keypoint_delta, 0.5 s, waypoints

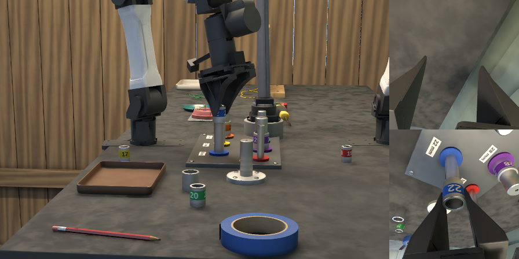R 53 240 1395, 17 97 -19, 77 -1 63, 28. L 467 237 1216, -1 100 1, 100 1 2, 75. Camera 349, 0 20 98, 100 0 0

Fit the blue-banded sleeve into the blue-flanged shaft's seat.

R501510500506500506490500494 L500500500
